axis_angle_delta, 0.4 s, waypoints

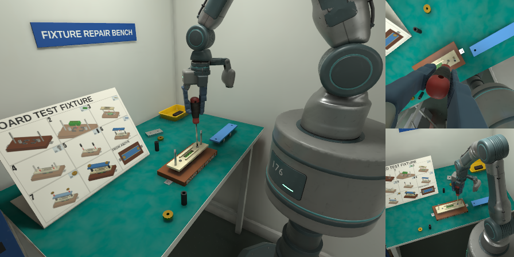R 327 -289 201, 1 0 -100, -99 15 -1, 30. Base. Camera 589 408 483, -29 -85 -43, -95 32 0

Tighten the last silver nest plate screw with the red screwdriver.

position: 0.2 0.4 -0.2; rotation: 0.01 0.00 -1.00 48.0; gripper: 2.1
base: 0.0 0.0 0.0
